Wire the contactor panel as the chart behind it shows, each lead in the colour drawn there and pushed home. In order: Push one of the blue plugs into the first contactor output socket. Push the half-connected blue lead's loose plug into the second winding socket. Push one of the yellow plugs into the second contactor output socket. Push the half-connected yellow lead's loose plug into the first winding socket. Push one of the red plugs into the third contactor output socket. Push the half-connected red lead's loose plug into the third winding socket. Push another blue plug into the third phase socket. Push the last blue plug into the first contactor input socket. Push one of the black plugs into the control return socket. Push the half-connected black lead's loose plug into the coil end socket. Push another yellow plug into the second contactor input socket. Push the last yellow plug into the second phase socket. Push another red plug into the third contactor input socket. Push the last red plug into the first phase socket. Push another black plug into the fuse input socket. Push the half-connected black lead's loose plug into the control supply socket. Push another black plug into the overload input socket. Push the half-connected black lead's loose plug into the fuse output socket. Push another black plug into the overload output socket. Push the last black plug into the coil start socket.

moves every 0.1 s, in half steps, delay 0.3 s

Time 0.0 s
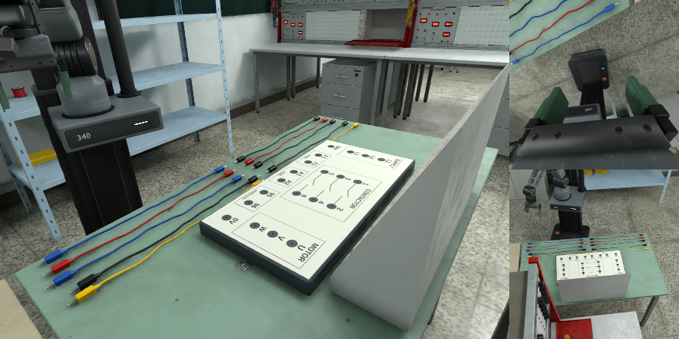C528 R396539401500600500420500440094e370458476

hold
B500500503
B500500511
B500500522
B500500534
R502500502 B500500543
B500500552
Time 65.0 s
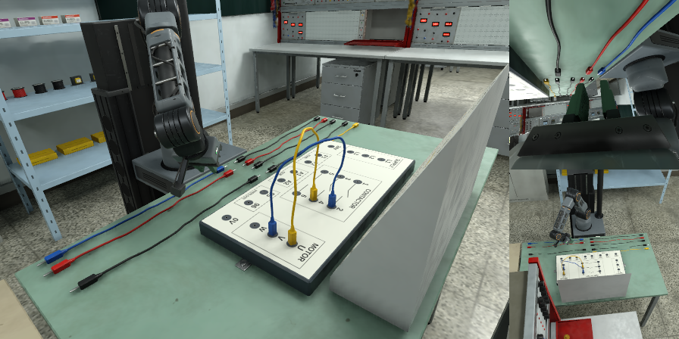C528 R469591428513575565402500520022e443508465

R502514524517530490500
R502514520517530490500
R502512516515528490500
R501508508510516495500
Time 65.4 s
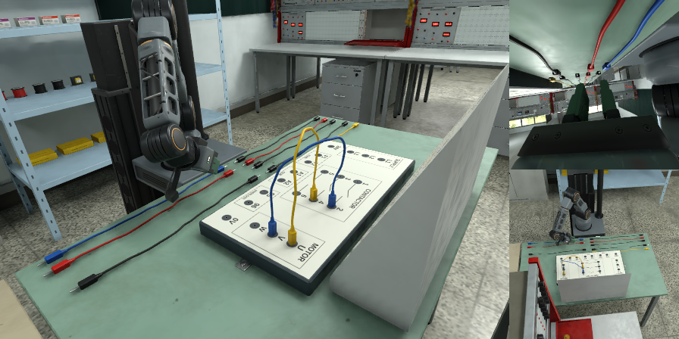C528 R469595435533563570409500542022e440508464

hold
R502500500500500500500
hold
R500500502500502500500
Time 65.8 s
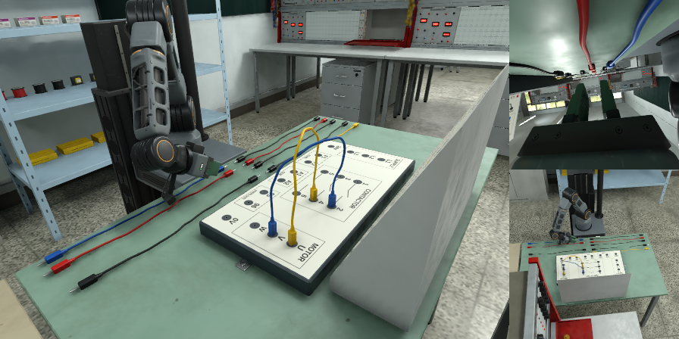C528 R469598439550553569419500559022e437509462

R500504504504506498500
R503506506506512495500
R502504504504510496500
hold
hold
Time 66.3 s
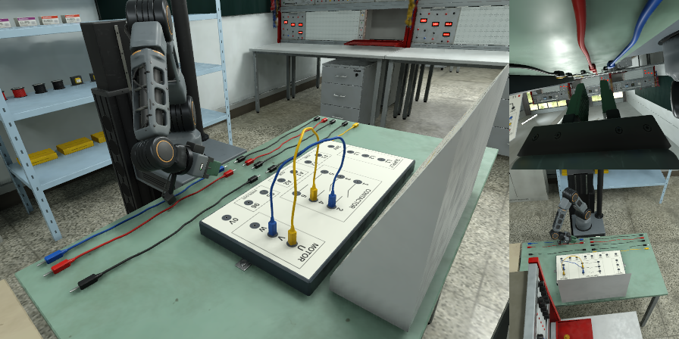C528 R469598439552552568420500560022e437509462

hold
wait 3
R509502511
R521504526
R532508539
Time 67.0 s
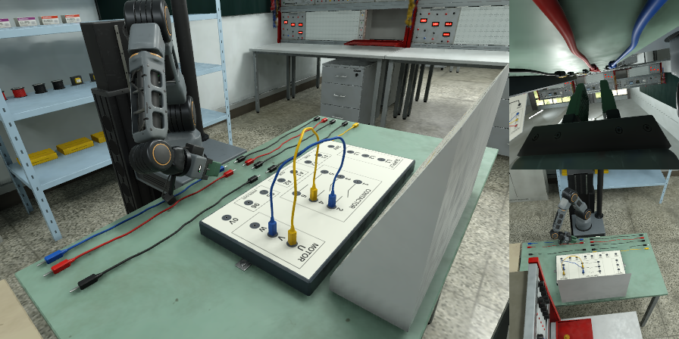C528 R470599440556550566423500564022e437509462

R537512545
R525520532
R512526515
R505524506
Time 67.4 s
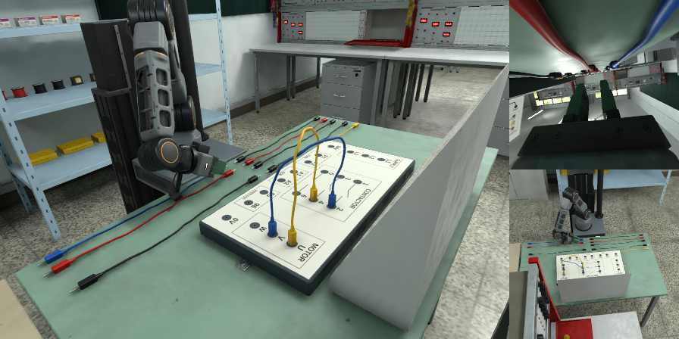C528 R473599444555550566423500564022e438508464

R502518502
R500510500
hold
hold
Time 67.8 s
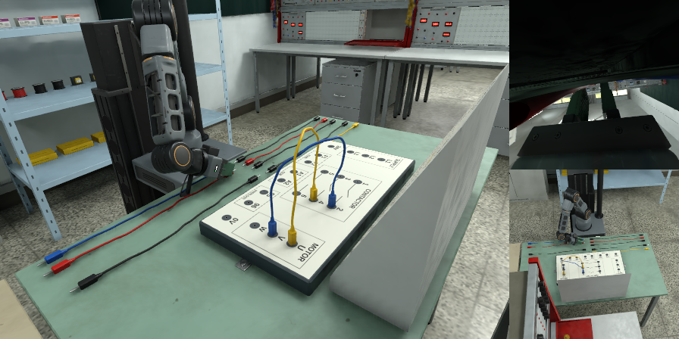C528 R478605450555550567423500564022e440509463

R500500500500500500478
hold
hold
hold
hold
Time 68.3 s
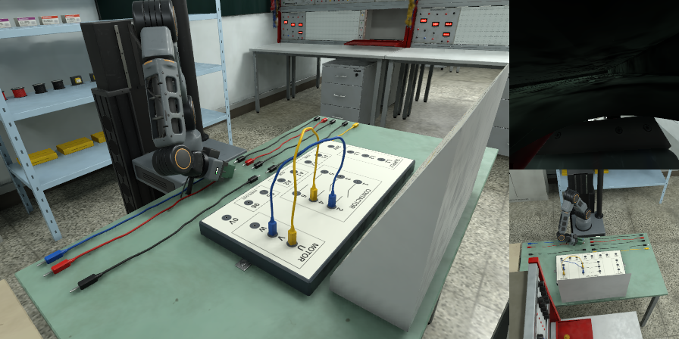C528 R478606450556550567423500564022e441509462

hold
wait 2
R500492500
R500482498
R500474498494496505500
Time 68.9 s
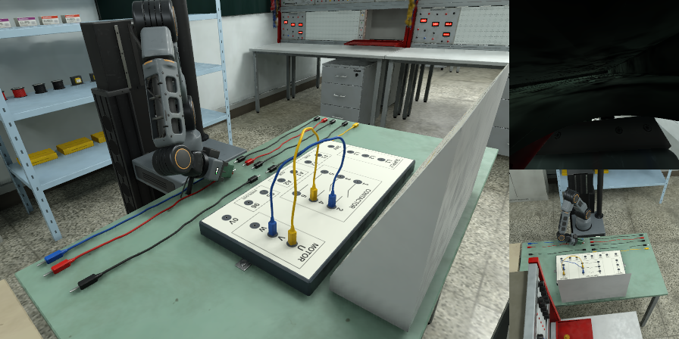C528 R478606450555550567423500564012e441509462

R502470498489490509500
R505470493483486514500
R509474489479482514500
R513476485477478514500
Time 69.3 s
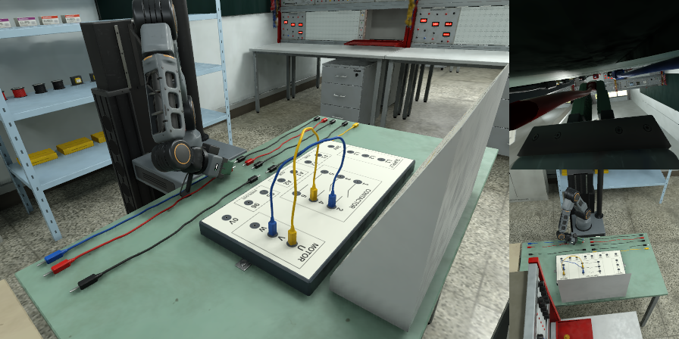C528 R478602449554552566422500563012e440507465

R516480482475478515500
R520482478475478515500
R522484476473478513500
R525486473473476511500
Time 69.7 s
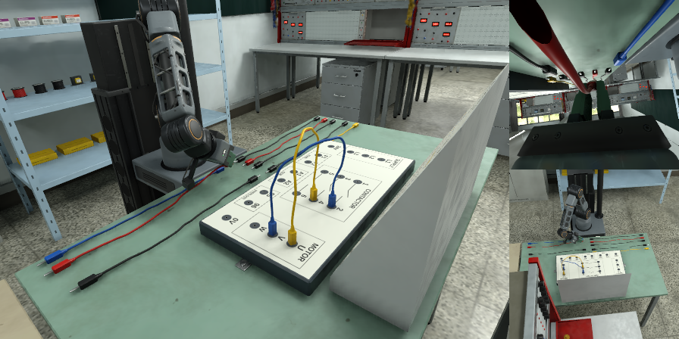C528 R480596447539567564414500552012e441504474

R527488473473476511500
R529490471473478509500
R531490469471478507500
R533490467471478507500
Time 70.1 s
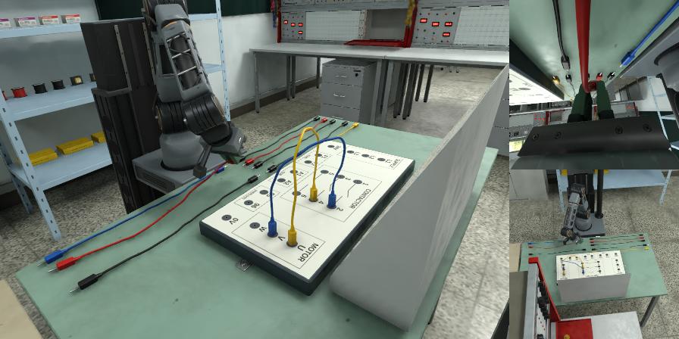C528 R485593442521582554407500536012e443503478

R535492466471478507500
R537494466472478503500
R537494466472476501500
R535494466470476501500
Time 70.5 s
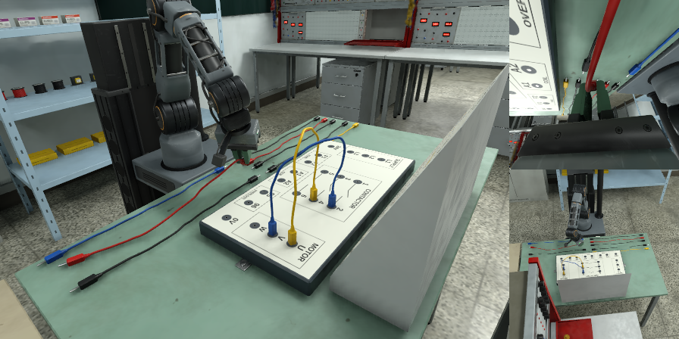C528 R492590435507593537402500519012e446503479

R537494466470478501500
R537496466470478499500
R537498466470476497500
R535496468471476495500
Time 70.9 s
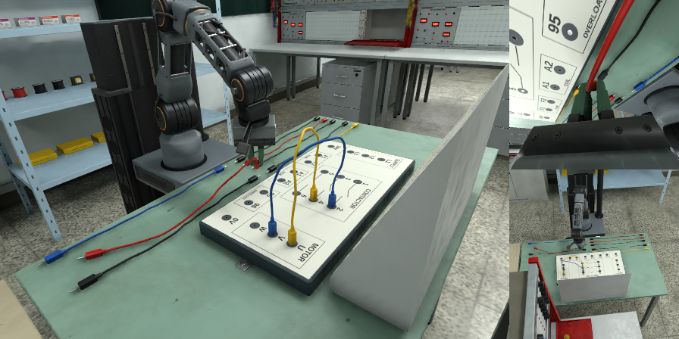C528 R500589428500599516400500501012e450504479

R535496468471478495500
R533498471471478495500
R531500473471478493500
R528502475471476491500
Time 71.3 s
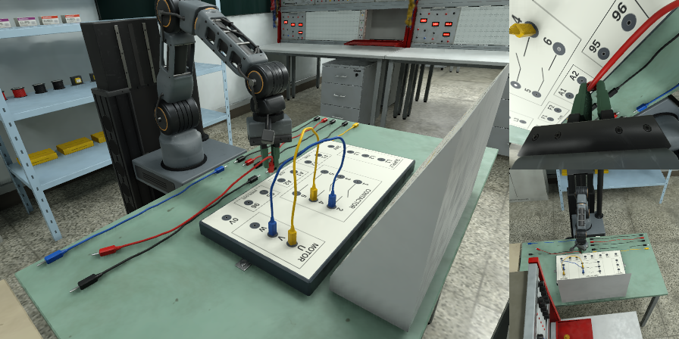C528 R508588420502600493401500483012e452504479

R526500479473476489500
R524500481475478488500
R518504484477480488500
R513506489481484490500
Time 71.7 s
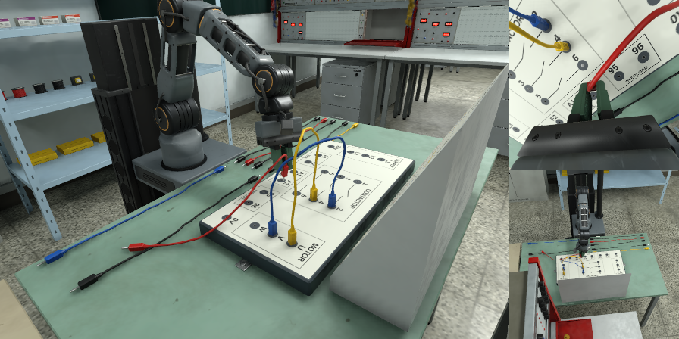C528 R515588414510596473406500466012e453504480

R509504493485488491500
R506504497492494497500
hold
R500500500500500500500
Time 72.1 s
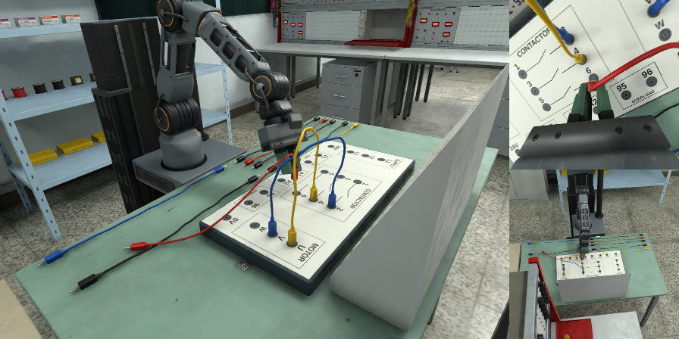C528 R519589411523588459412500452012e452504481

hold
hold
hold
hold
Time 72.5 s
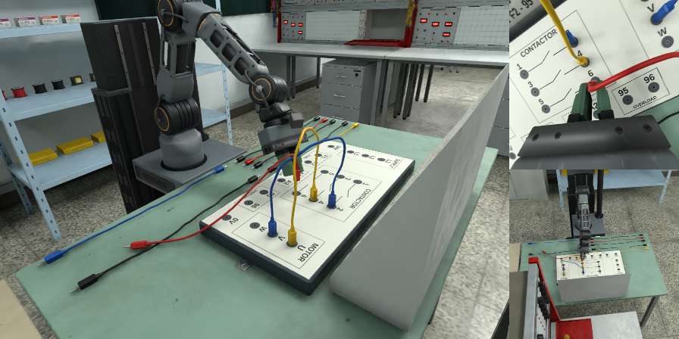C528 R520590410525586456414500450012e452504481

R500510498
R500520498
R500522500
R500518500
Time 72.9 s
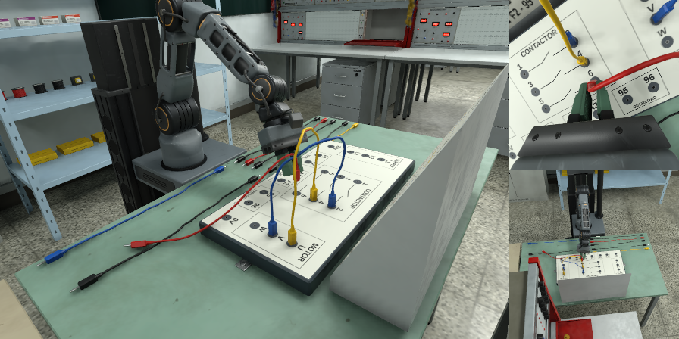C528 R520589410525586456414500450012e452504481

R500516500
R500514500
hold
hold
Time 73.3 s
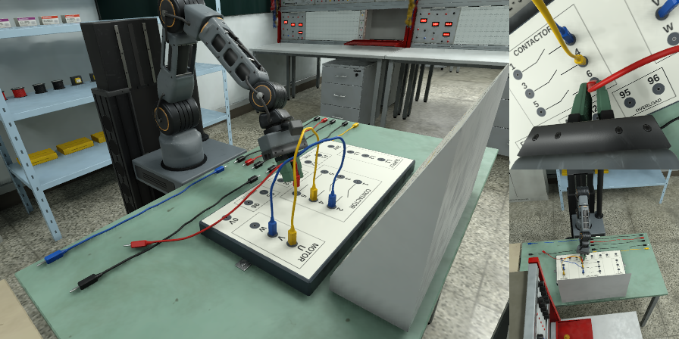C528 R520594410525586456414500450012e454505480

hold
R500518500
R500532500
R498536500
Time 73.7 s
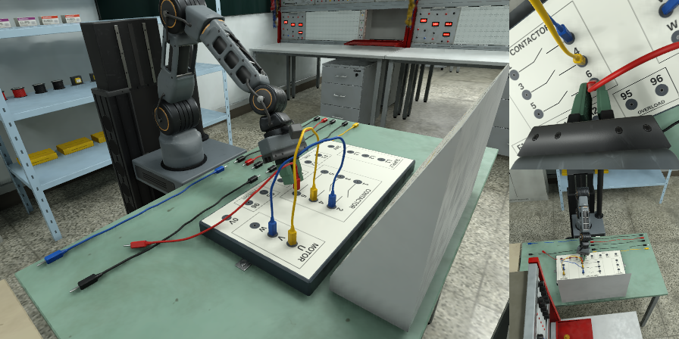C528 R520595410526586456414500450012e454505479

R500540500
R500536500
hold
R498520500
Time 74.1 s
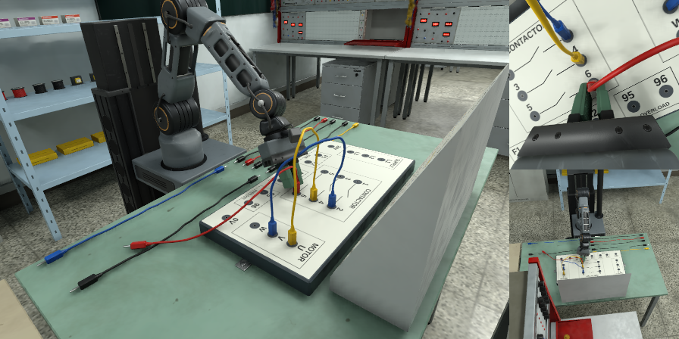C528 R520598410527585455414500450012e456506478

R498504500
R498498500
R498494500
hold
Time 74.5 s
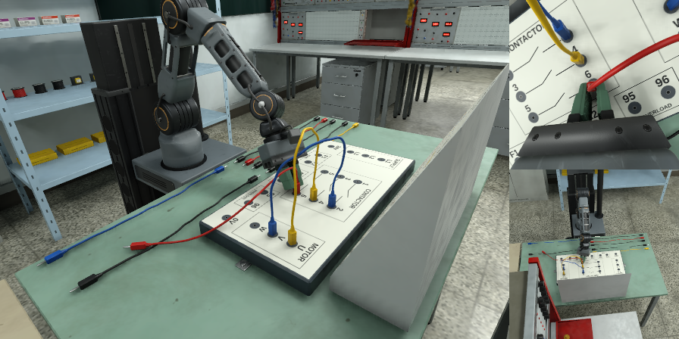C528 R520598410527585454414500449012e456506478

hold
hold
R500500500
hold
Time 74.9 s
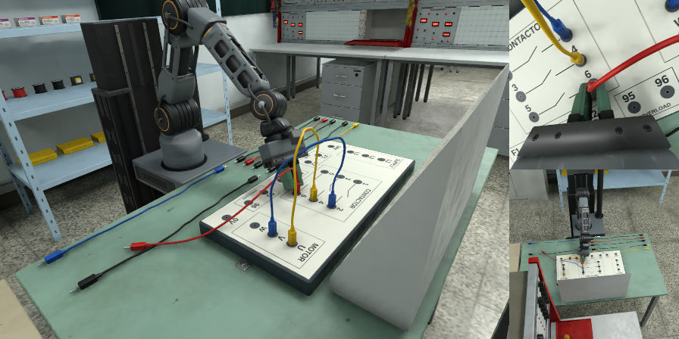C528 R520598410526586456414500450012e456506478

hold
hold
R498500500500500500510
hold
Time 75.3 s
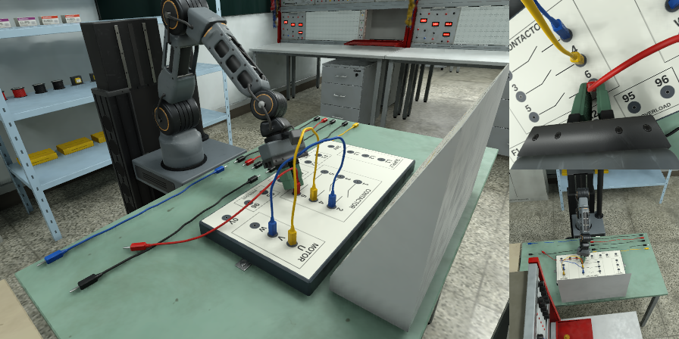C528 R520598410526586456414500450012e456506478

hold
hold
R500498500
hold
R500498502
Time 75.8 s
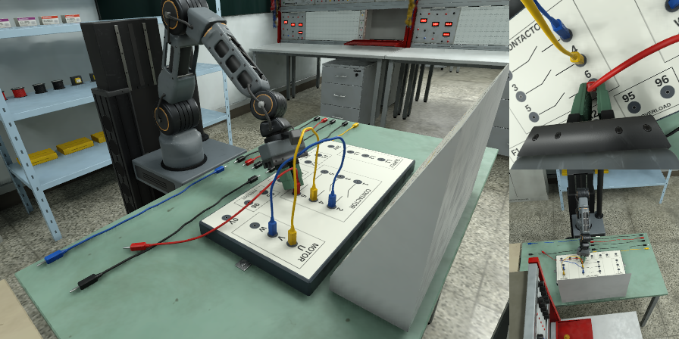C528 R520598410526586456414500450017e456506478

R497490506
R491480511500498502500
R486472518504496504500
R482466520509492505500
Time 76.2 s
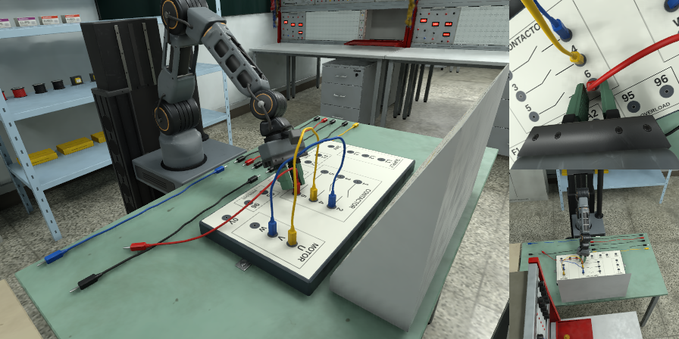C528 R520598410526586456414500450022e455506478

R472462519513490507500
R463460514515486509506
R457458508517484512500
R450458505518482514500
